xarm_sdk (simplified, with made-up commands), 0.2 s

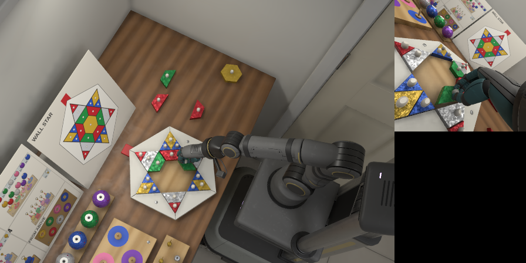R 409 108 47, 6 5 -100, 96 26 7, 3, tips 13 32 104, 20 50 105, 6 46 105. Base. Camera 324 559 1461, 7 -37 -93, -90 -43 11
arm.set_servo_cartesian([409.3, 107.7, 46.5, 176.1, -1.8, 105.2])
arm.set_gripper_position(34)
arm.move_thumb(12.6, 32.2, 104.2)
arm.move_index(19.8, 50.3, 105.0)
arm.move_middle(5.6, 45.9, 105.1)
base.move(0.0, 0.0, 0.0)

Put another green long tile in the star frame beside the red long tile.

arm.set_servo_cartesian([409.0, 106.0, 40.3, 176.1, -1.8, 105.2])
arm.set_gripper_position(0)
arm.move_thumb(13.6, 40.1, 101.4)
arm.move_index(18.3, 43.1, 102.4)
arm.move_middle(5.6, 44.9, 104.1)
base.move(-0.1, 0.0, 0.0)
